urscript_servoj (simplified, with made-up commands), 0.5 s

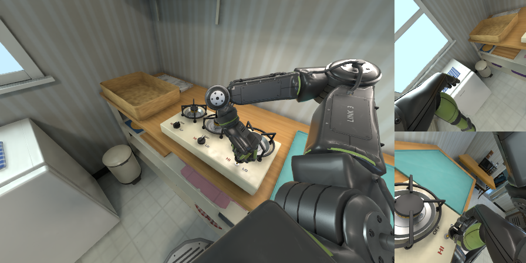R joints 127 63 -126 126 126 -111 -140, 247 -317 990, -3 -2 -100, -94 -33 3, 12, tips 15 31 125, 24 61 127, 6 57 124, -10 43 56, -22 42 51. L joints 27 122 19 101 122 -90 19, 303 388 1289, 0 0 -100, -100 0 0, 96, tips 15 12 123, 21 -106 124, 4 -106 125, -13 -107 122, -28 -104 102. Torso joints 386. Base. Head -32 43. Camera 90 -43 1360, 62 -38 -68, -52 -85 0
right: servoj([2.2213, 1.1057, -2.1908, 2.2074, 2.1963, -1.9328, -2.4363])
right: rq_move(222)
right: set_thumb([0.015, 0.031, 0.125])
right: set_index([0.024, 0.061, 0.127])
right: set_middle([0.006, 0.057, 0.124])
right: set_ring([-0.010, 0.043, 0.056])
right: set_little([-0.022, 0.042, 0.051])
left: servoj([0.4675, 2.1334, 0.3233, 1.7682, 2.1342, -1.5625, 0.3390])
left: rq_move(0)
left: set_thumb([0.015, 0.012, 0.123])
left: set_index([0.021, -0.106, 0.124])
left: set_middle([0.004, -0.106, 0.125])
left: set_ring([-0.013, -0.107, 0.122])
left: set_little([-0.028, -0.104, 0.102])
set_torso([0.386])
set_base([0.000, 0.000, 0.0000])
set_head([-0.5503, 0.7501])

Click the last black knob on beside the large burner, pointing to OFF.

right: servoj([2.1496, 1.0893, -2.2031, 2.2139, 2.1033, -1.8869, -2.4635])
right: rq_move(255)
right: set_thumb([0.016, 0.045, 0.120])
right: set_index([0.022, 0.052, 0.124])
right: set_middle([0.006, 0.054, 0.123])
right: set_ring([-0.011, 0.043, 0.056])
right: set_little([-0.021, 0.042, 0.051])
set_base([0.000, 0.000, 0.0001])
